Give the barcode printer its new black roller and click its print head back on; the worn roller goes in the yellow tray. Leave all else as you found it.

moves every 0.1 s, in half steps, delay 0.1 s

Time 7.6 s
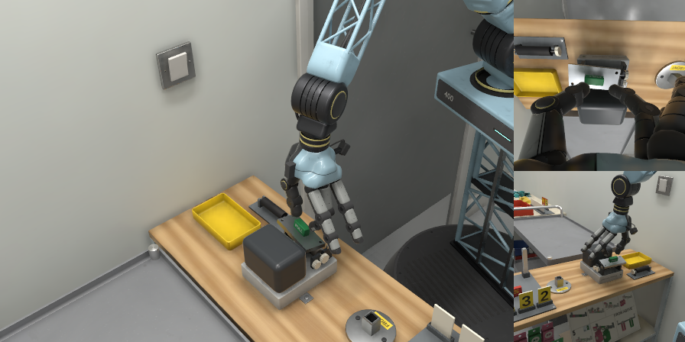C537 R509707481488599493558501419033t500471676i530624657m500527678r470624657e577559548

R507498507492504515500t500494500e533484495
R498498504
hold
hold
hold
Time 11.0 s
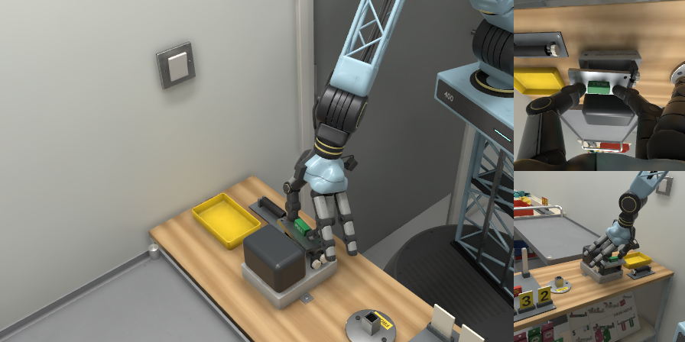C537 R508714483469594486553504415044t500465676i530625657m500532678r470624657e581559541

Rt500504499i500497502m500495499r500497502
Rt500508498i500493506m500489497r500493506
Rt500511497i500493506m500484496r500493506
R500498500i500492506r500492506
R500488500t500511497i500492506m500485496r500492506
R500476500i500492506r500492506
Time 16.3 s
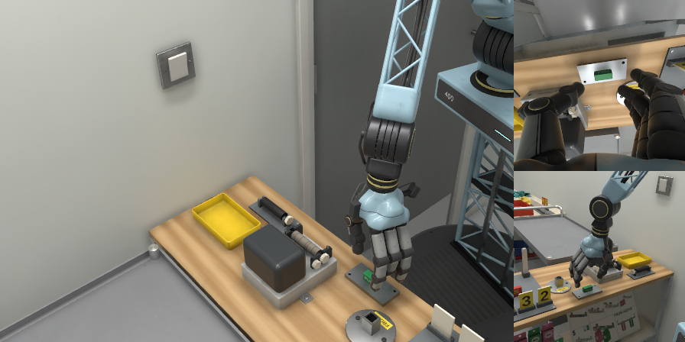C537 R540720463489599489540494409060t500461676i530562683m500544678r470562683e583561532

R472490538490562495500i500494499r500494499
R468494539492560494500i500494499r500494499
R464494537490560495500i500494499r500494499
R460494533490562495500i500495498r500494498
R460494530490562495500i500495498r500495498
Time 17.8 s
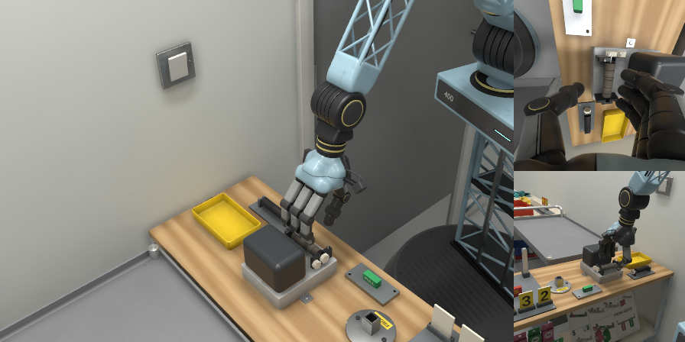C537 R515715484482597486423477440060t500461676i530544678m500544678r470544678e586558536

Rt500512500
Rt500519499
Rt500519499
Rt500519498
Rt500519497
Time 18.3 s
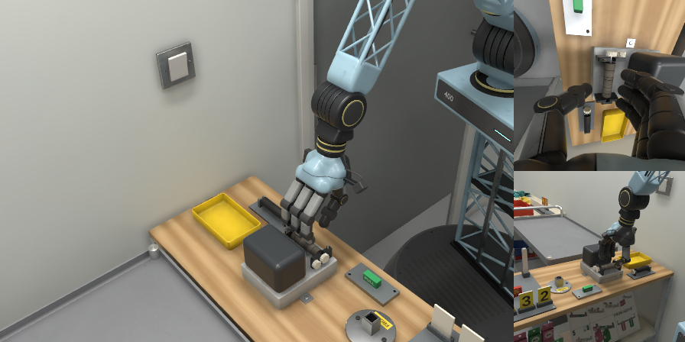C537 R515715484482597486423477440045t500475675i530544678m500544678r470544678e586558536

Rt500516497
hold
hold
Rt500502499
hold
hold
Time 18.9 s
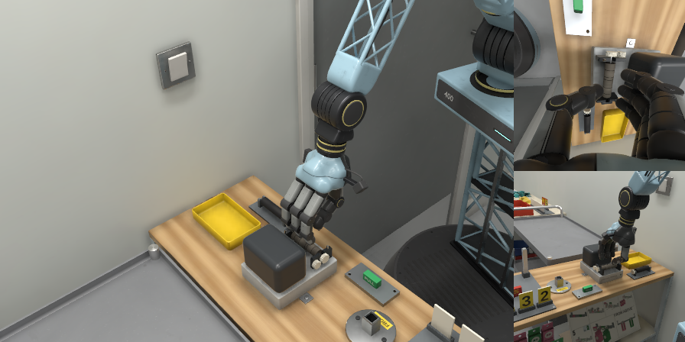C537 R515715484482597486423477440025t500496672i530544678m500544678r470544678e586558536

R496518498
R493536495
R492546494
R492542494
R495532497
R496524498
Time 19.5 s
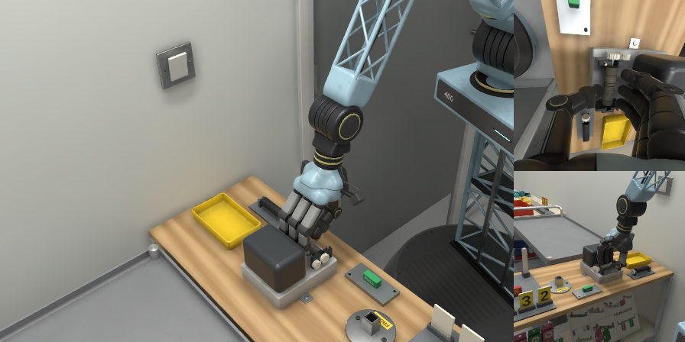C537 R513723482482597486423477440025t500496671i530544678m500544678r470544678e581562532

R499512499
hold
Rt500499501
Rt500497502
hold
Rt500496502
Rt500496502
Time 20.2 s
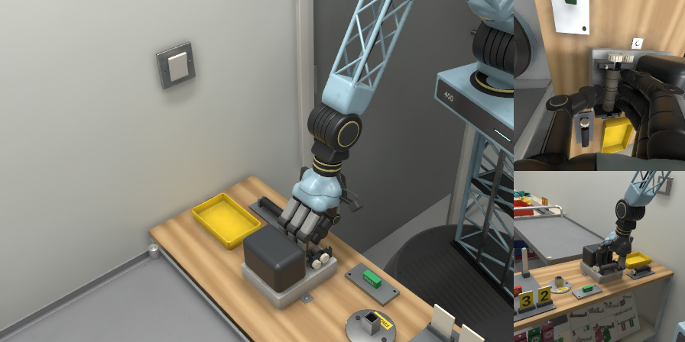C537 R513726482482597486423477440025t500495672i530544678m500544678r470544678e579564531

Rt500495503
hold
Rt500508496i500495500m500495500r500495500
Rt500511494
Ri500495500m500495500r500495500
Rt500507495i500495500m500495500r500495500
hold
Ri500494500m500494499r500495500
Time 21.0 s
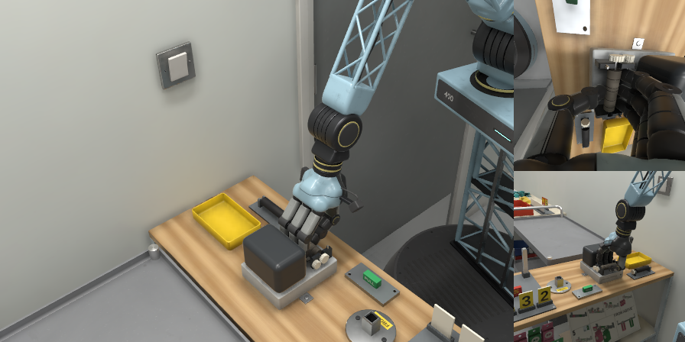C537 R513726482482597486423477440017t500501669i530541678m500541678r470541678e579564531

Ri500494499m500493499r500494499
Ri500493499r500493499
hold
Rm500493499
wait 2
R500486500
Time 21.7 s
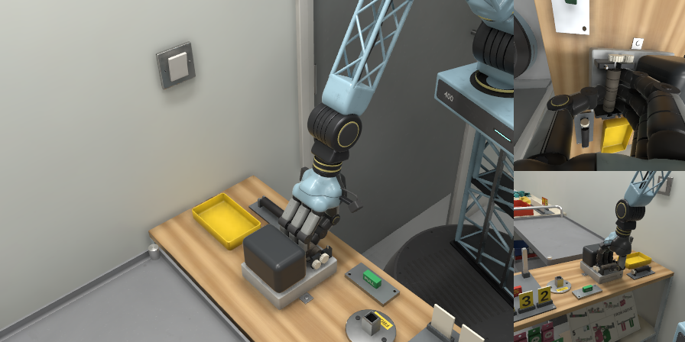C537 R513726482482597486423477440016t500500669i530540678m500539678r470539678e579564531

R500474500
R499458501
R495452507501500499500
R478450530503500497500
R461456556504500496500
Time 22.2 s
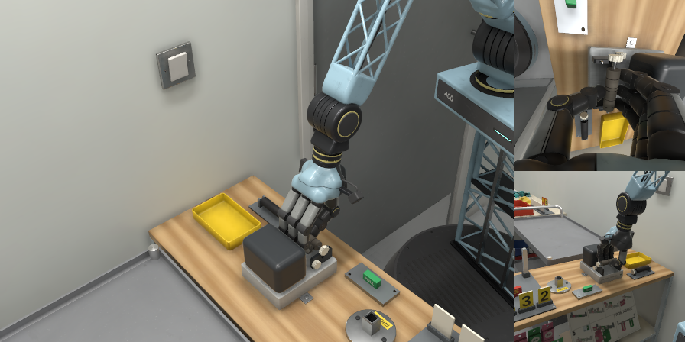C537 R512719482482597486423477440016t500500669i530539678m500539678r470539678e582561533

R443476577505500493500
R435496584505500493500
R426506582505500493500
R420506576505500493500
R413506564506500492500
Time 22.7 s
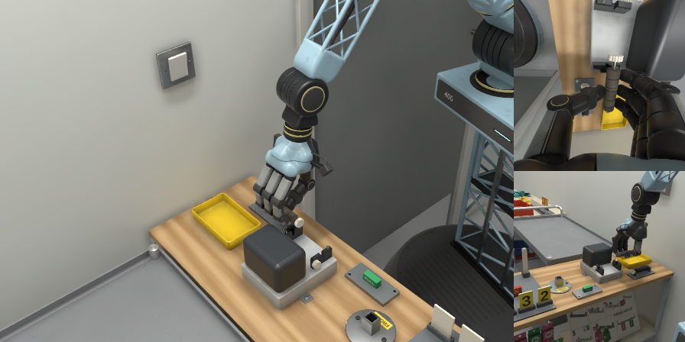C537 R499714500487599490422483439016t500500669i530539678m500539678r470539678e576561544

R406508554506500492500
R400508541506500495500
R399512534506500495500
R409528524506500495500
R425548518504500496500
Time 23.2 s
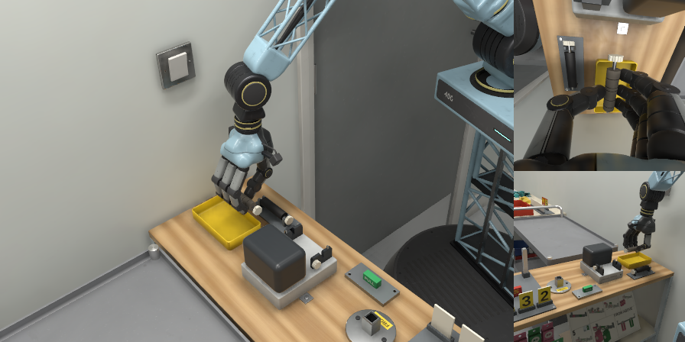C537 R475716513494600495422492438016t500500669i530539678m500539678r470539678e561571548

R454552511
R480544504500500500500
R497524500
hold
hold
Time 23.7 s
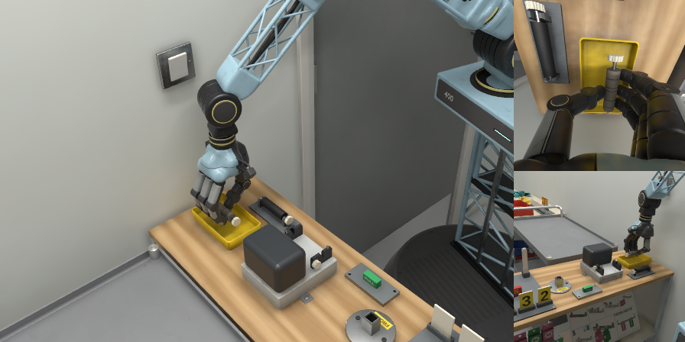C537 R465726516497600497422496438016t500500669i530539678m500539678r470539678e550583547

hold
hold
hold
R503502503
R505506503
R504510502
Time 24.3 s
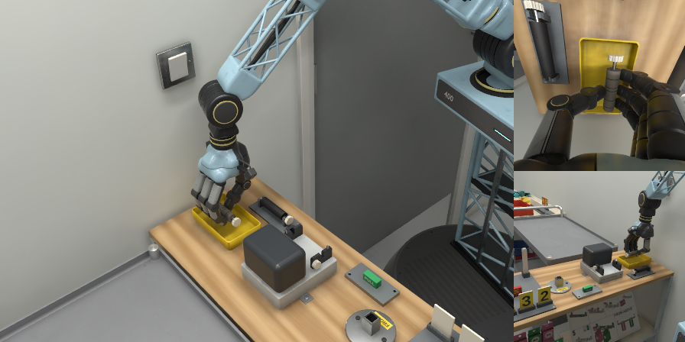C537 R465726516496600497422495438016t500500669i530539678m500539678r470539678e550582547

R503510500
R500510500
R500510500
R500510500
R500512500500502500500
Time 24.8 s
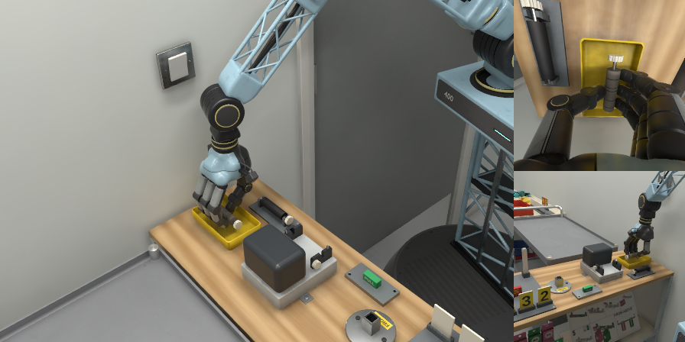C537 R465729516496600497422495438016t500500669i530539678m500539678r470539678e549583547

R500510500
R500510500
R500510500
R500510500
R500510500
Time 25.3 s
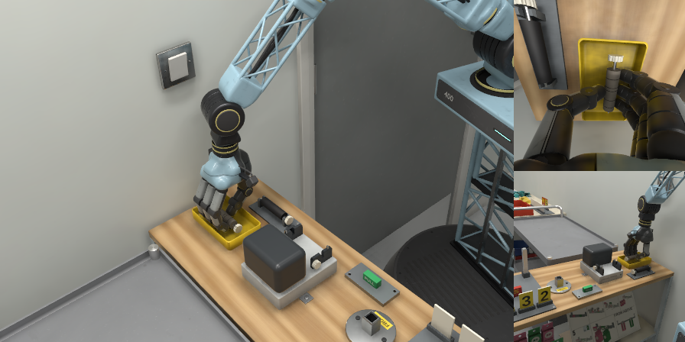C537 R465732516496600497421495439016t500500669i530539678m500539678r470539678e548585546

R501508501
R501506501
hold
hold
hold
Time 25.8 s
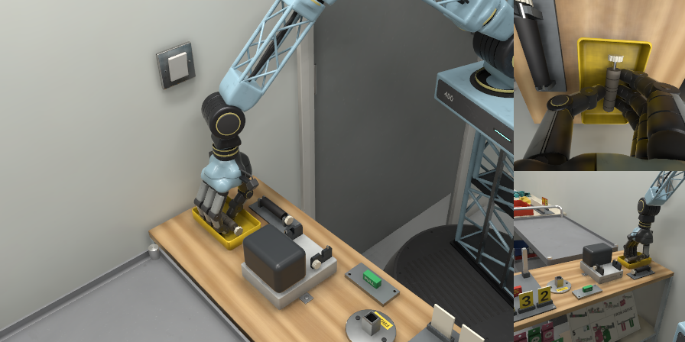C537 R465734517496600497421495439016t500500669i530539678m500539678r470539678e547586546

Rt500497502i500504500m500504500r500504500
Rt500495503i500505500m500505500r500505500
Rt500494503i500505500m500505500r500505500
R500500500t500496502i500502500m500502500
Rt500501500i500499500m500499500r500501500
Rt500504498i500498500m500498500r500498500
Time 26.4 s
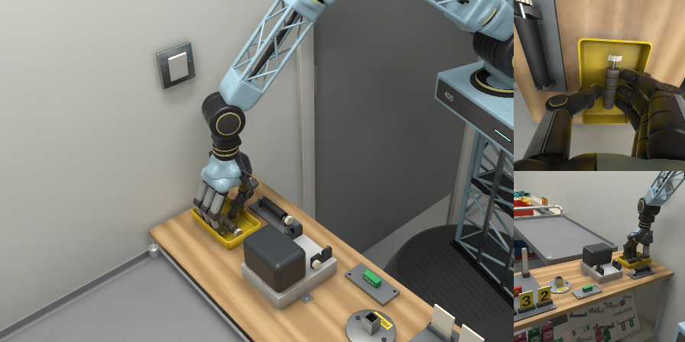C537 R465734517496600497421495439025t500495672i530544678m500543678r470543678e547586546

Rt500506496r500496501
Rt500503498i500498500
Rt500501500i500499500r500498500
Rt500499501r500500499
Rr500502499
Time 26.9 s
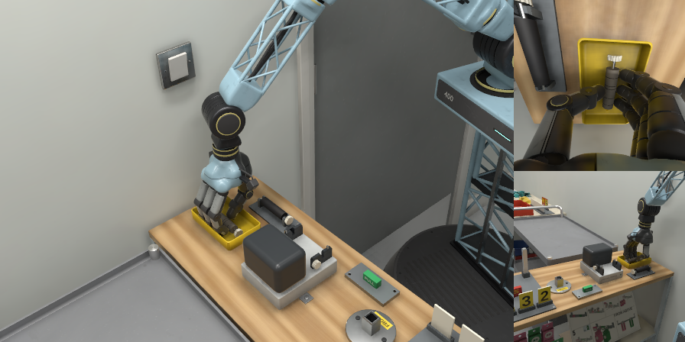C537 R465734517496600497421495439020t500499670i530542678m500542678r470540679e547586546

Rt500499501
Rr500501500
Rt500499500
R500492500
R500478500
R507458502499500501500
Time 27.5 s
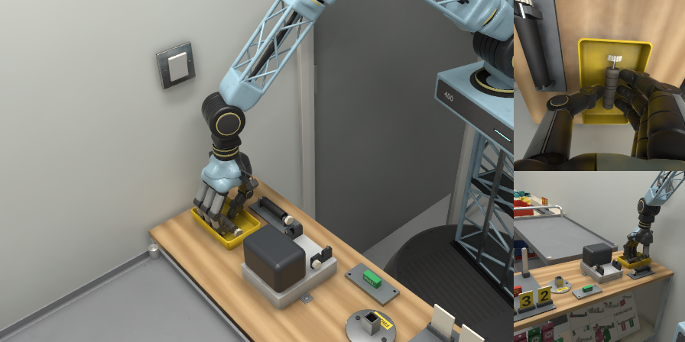C537 R465734517496600497421495439021t500498670i530542678m500542678r470541678e548586546

R521442506498500504500
R549448513495500507500m500501499r500501500
R585474521491500511500i500501500m500501500
R607500528488500513500
R614510530489500515500
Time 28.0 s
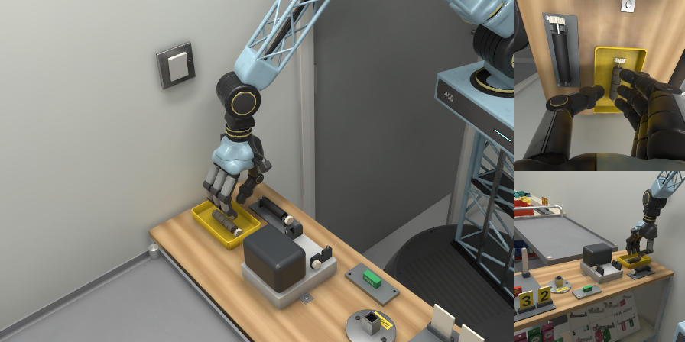C537 R475723519491599493422489439021t500498670i530542678m500542678r470542678e558573551

R599510524491500511500
R574508517493500507500
R543504513
hold
hold
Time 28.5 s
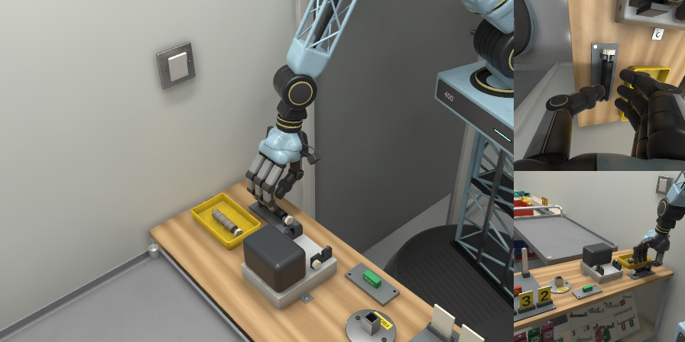C537 R496725524482597486423477440022t500498670i530543678m500543678r470542678e568563559

R499500499500500500500
R500500500
hold
hold
hold
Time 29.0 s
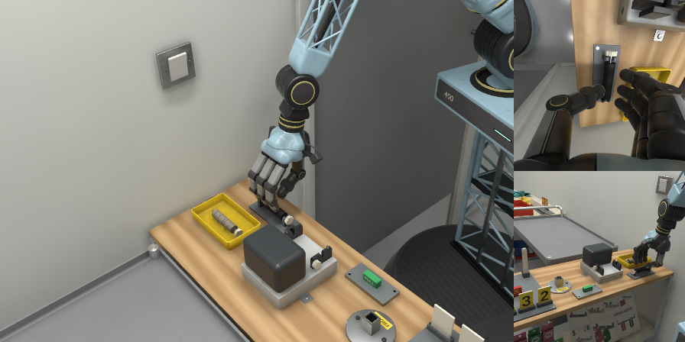C537 R497726524482597486423477440022t500498670i530543678m500543678r470542678e568563559

R500504500
R501510499
R501514499
R500512497
R499512499
R499512499
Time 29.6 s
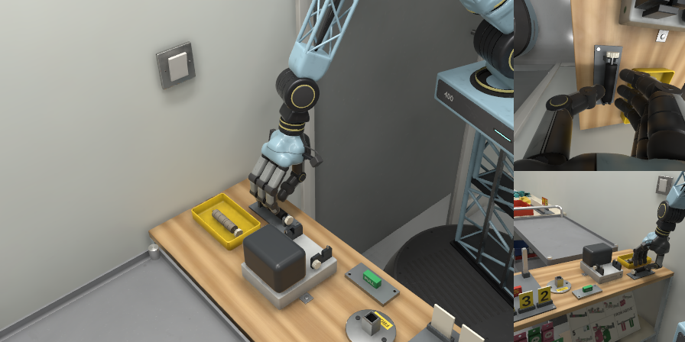C537 R497728524482597486423477440022t500498670i530543678m500543678r470542678e567564558

R499512499
R499510499
R497512500
R497512500
R497512497
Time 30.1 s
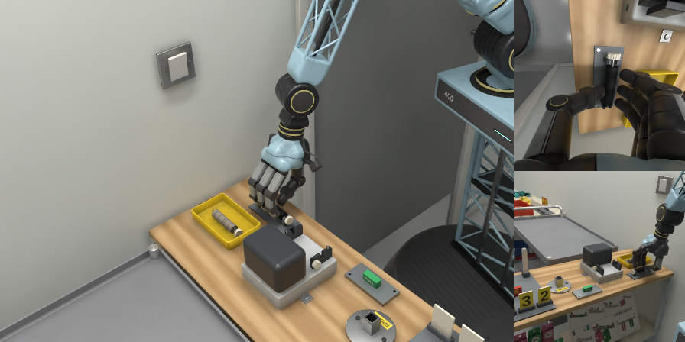C537 R496731523482597486423477440022t500498670i530543678m500543678r470542678e565566557

R499512499
R499512499
R497512500
R499508499500498500500t500499501
hold
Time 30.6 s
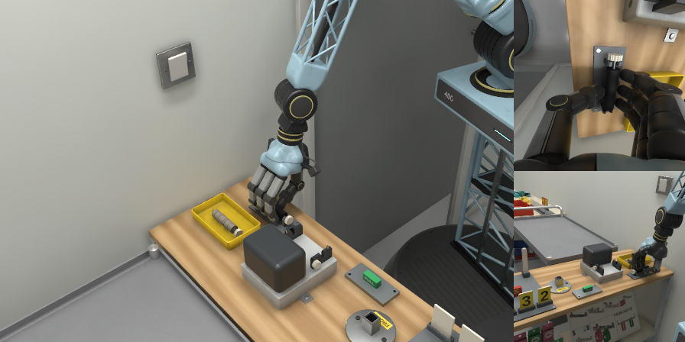C537 R496734523482597486423477440022t500497670i530543678m500543678r470542678e562568557

hold
Rt500500501
Rt500501500
hold
hold
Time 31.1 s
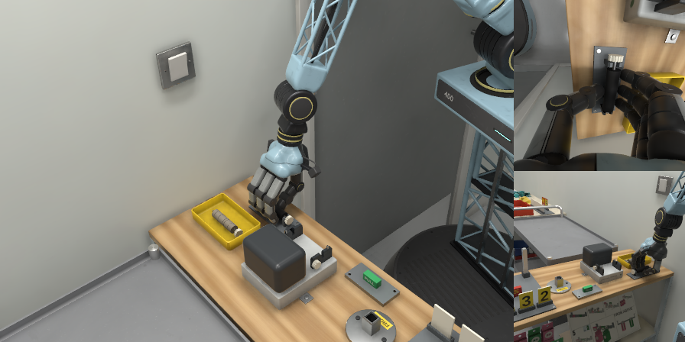C537 R496734523482597486424477440023t500497671i530543678m500543678r470542678e562568557

hold
Rt500510494i500494500m500494500r500495500
Rt500509494
Rt500510494r500495500
Rt500510493i500494499m500495499r500495500
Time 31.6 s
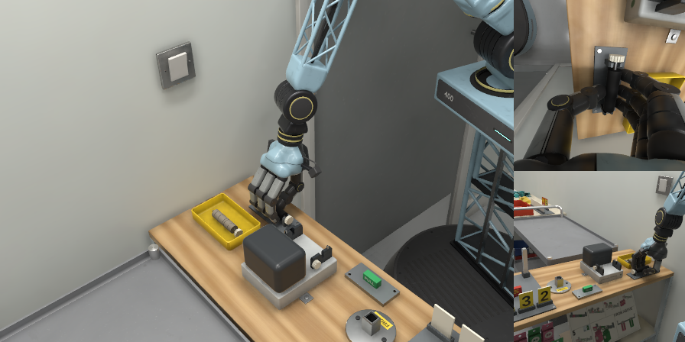C537 R496734523482597486424477440017t500500669i530540679m500540679r470539678e562568557

Rt500510493i500493499m500493499r500494499
Rr500493499
hold
Rt500507495
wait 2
R499486499
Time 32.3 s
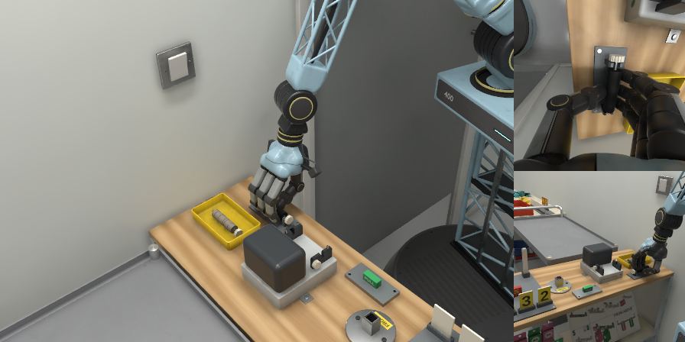C537 R496735523482597486424477440015t500500668i530539679m500539679r470538679e562568557

R499472499
R500452497
R506442492
R515434468
R525438443
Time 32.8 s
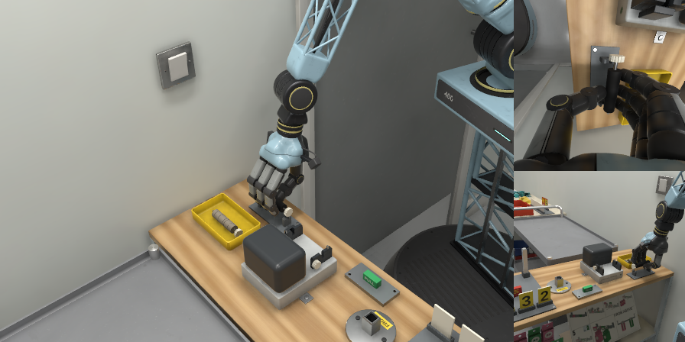C537 R496728522482597486424477440015t500500668i530539679m500539679r470538679e567563558

R533456420
R540478409501500499500
R544494402
R543496401
R541494405
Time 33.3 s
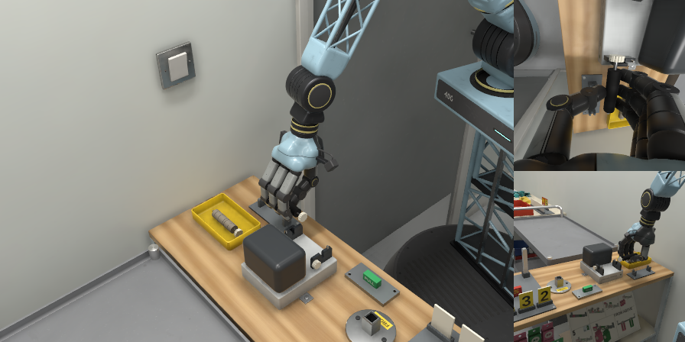C537 R504717503483597486423478440015t500500668i530539679m500539679r470538679e578559547

R538494413e529502442
R530496431e524504455
R521498452e517504468
R510500478
hold
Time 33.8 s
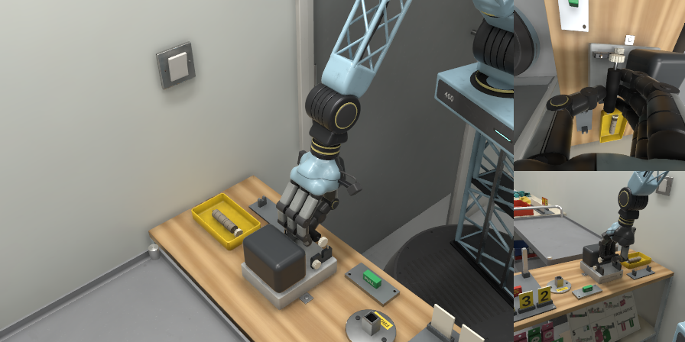C537 R513716483483598486423478440015t500500668i530539679m500539679r470538679e585559534

hold
hold
hold
R501512501499500499500
R503526500
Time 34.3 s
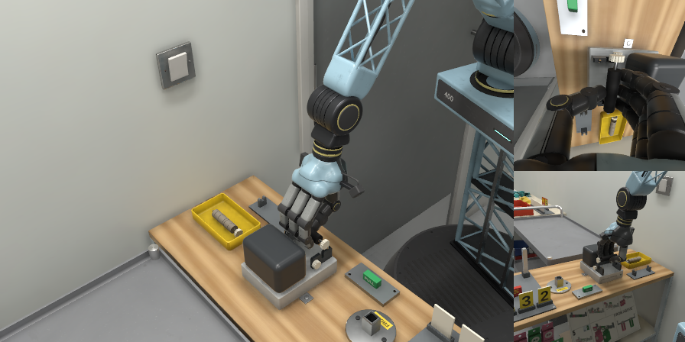C537 R513716482483597486423478440015t500500668i530539679m500539679r470538679e585560533

R501536501497500500500
R500532500497498500500
R501526501
R500522500
R500518500
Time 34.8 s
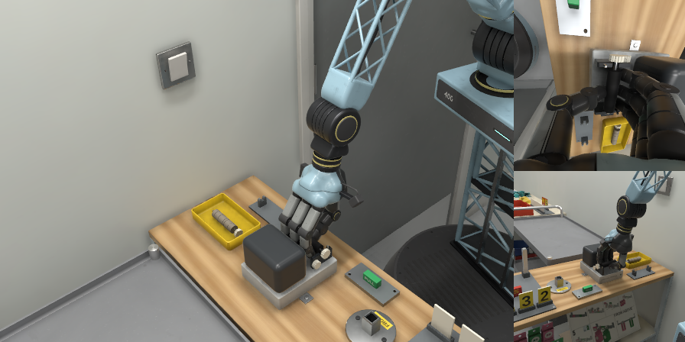C537 R513724482484597485424478439015t500500668i530539679m500539679r470538679e580563532

R501516501
R500512503
hold
hold
hold
Rt500497502i500505500m500505500r500505500
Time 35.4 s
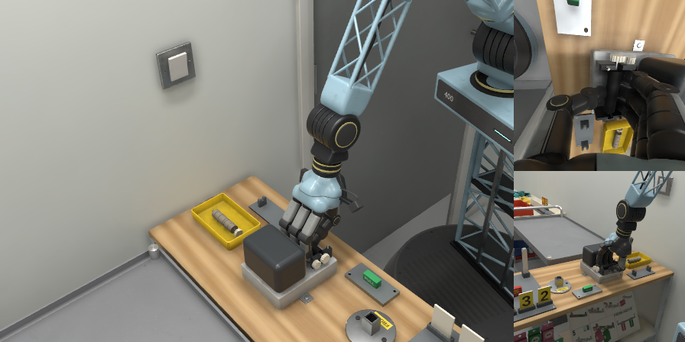C537 R513727482483597485424477439015t500501667i530540679m500539679r470538679e578565531

Rt500496502i500506500m500506500r500506500
Rt500495503i500506500m500506500r500506500
Rt500495503r500505500
Rt500496502i500500501m500500501r500502500
Rt500497501i500498500m500498500
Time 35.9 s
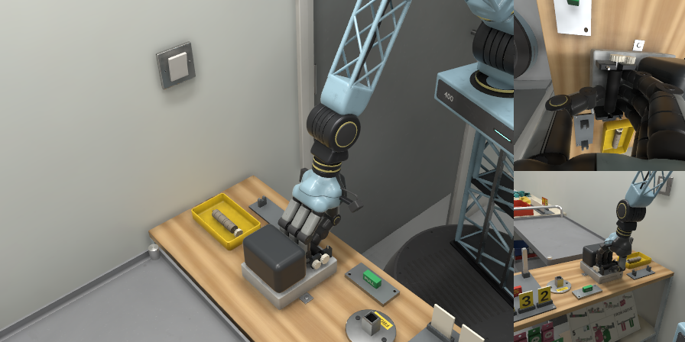C537 R513727482483597484424477439023t500498669i530546679m500545679r470544679e578565531

Rt500499501r500499500
Rt500501500
Rt500502499
Rt500503499
Rt500503498
Rt500503498
hold
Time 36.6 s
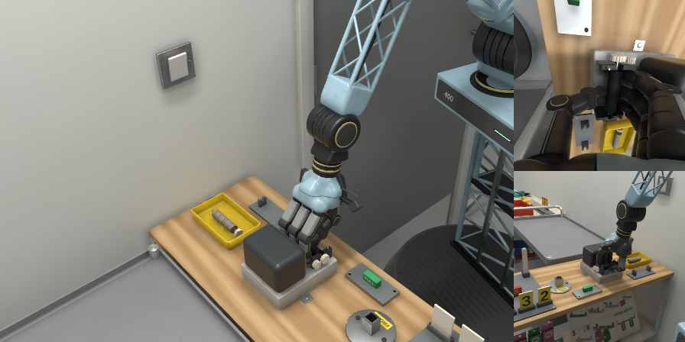C537 R513727482484597484424477439020t500500668i530544679m500543679r470545679e578565531

Rt500501499
Rt500499500
Rt500498501
R500498500t500497502
R503486503t500497502
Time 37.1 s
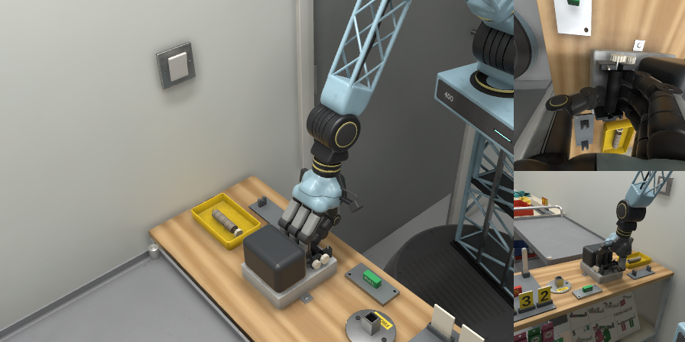C537 R513727482483597484424477439021t500499668i530544679m500543679r470545679e578565531

R505472503t500499501
R510454505501494499500t500499502
R514444507503484500500t500499502i500500499m500501500
R520444501506466500500t500499502
R526456493507452499500t500499501
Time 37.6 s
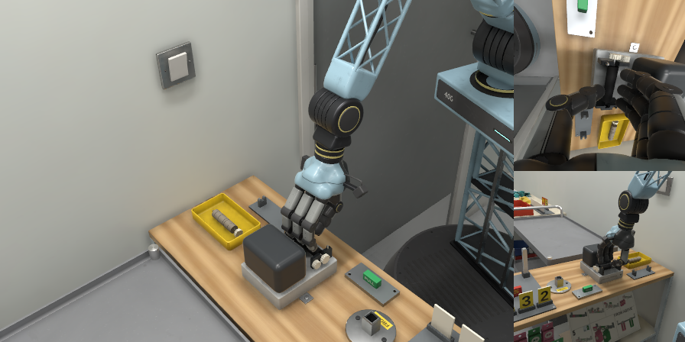C537 R515717483484598484429478434023t500497671i530544678m500543679r470545679e583560535

R530476479509444498500i500501500
R534492472510442499500
R536506468510442499500
R536514465509442498500
R532520467509444498500t500499501
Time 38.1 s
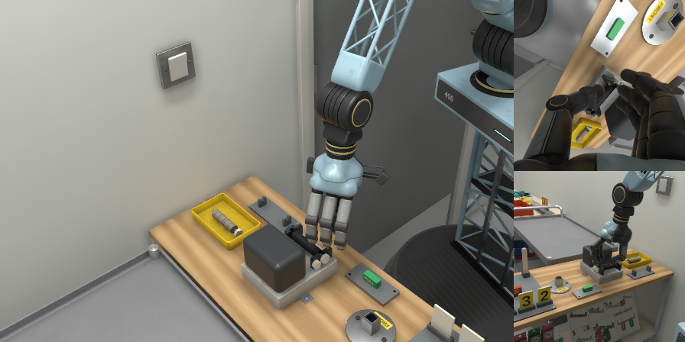C537 R524714477492599487469485406024t500497671i530544678m500544679r470545679e583558540

R532520467507444499500
R535520467507444499500
R532520467508444501500
R532520467510444499500
R533520465510442499500
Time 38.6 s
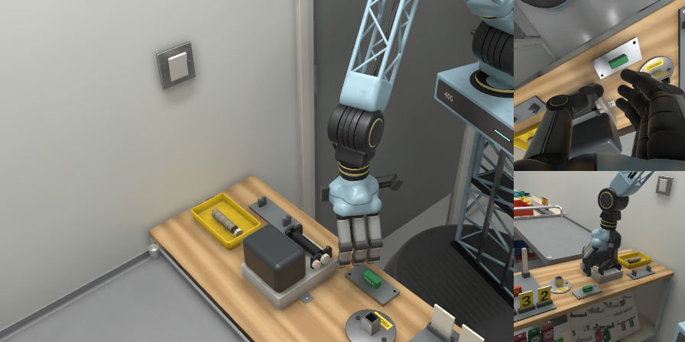C537 R532719469498600492519493402025t500496672i530544678m500544679r470545679e578563536

R532520467507442499500
R532520467507446499500
R533520468506460500500
R529518472504474499500
R517510483501488499500
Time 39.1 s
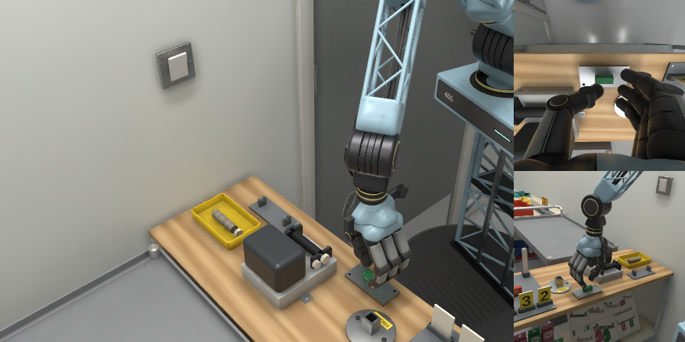C537 R540724461501600499557499418025t500496672i530544678m500544679r470545679e574568530

R506504495500496500500
hold
hold
hold
hold
R500502500t500472504i500565490m500486500r500565489
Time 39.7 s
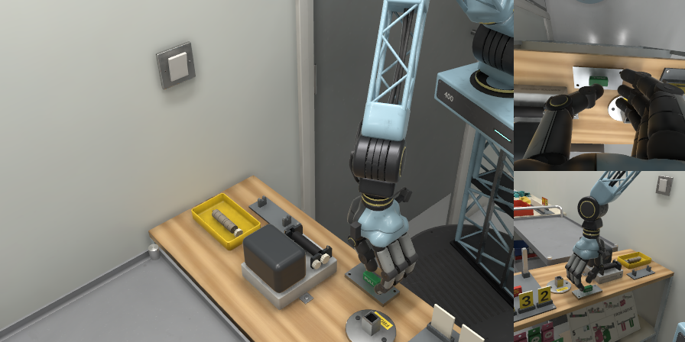C537 R542725459501600500561499421025t500496672i530544678m500544679r470545679e574569528

R500506500t500470504i500573485m500490500r500572485
R501510501t500469503i500558483m500496500r500558483
R501510501i500528483m500502499r500527485
R501510501i500513490r500514489
R499510501i500509493
